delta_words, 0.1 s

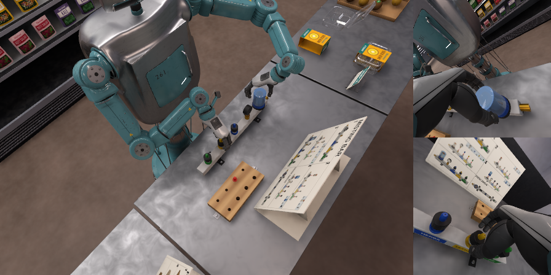R -24 958 570, 0 100 0, 58 0 -81, 47, tips 15 16 125, 21 78 125, 4 78 125. L 150 924 778, 0 100 0, 99 0 -12, 69, tips 16 -5 125, 21 -88 126, 4 -89 126. Base. Camera 1049, -8 85 52, 100 9 0

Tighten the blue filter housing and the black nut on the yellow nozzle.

R up 19 open 8t500496500i500503500m500503500 L up 21 tipaway 0 open 1t500500500i500500500m500500500
